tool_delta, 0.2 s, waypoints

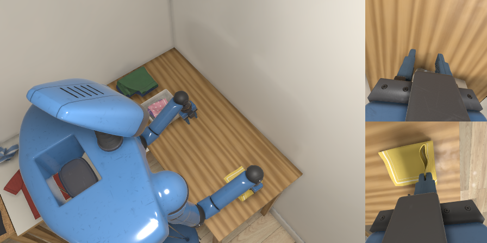R 265 1474 519, 7 99 10, 55 5 -83, 3. L -21 1464 915, 20 98 6, -78 20 -60, 44. Base. Camera 2378, -4 85 52, 100 5 0

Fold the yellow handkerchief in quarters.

R500482501486501499497 L501499500 B500500500
